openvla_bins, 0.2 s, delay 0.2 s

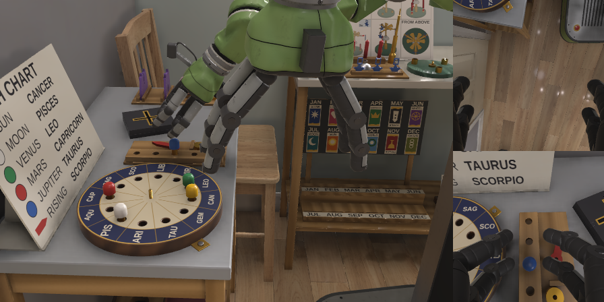R -117 -59 915, -63 67 39, 5 -47 88, 33, tips 18 -24 147, 18 24 146, -18 24 146, -18 -25 147. L 57 0 464, -6 85 52, 99 -1 13, 126, tips 18 74 147, 18 -74 147, -18 -74 147, -18 74 147. Camera 474, 0 -88 -47

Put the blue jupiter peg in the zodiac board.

128 137 133 128 128 128 67 128 128 128 128 128 128 128 128 128 128 128 128 128 128 128 128 128 128 255 128 128 128 128 128 128 128 128 128 128 128 128
